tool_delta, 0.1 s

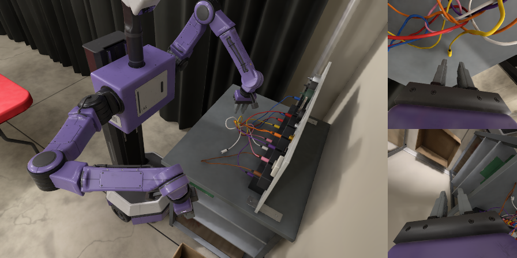R 46 742 346, 29 96 6, -20 0 98, 27. L 294 767 892, -4 99 13, -99 -2 -11, 27. Base. Camera 1674, 6 72 69, 100 -8 0

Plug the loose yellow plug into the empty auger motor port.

R500499500 L488493530500504482500 B500500500
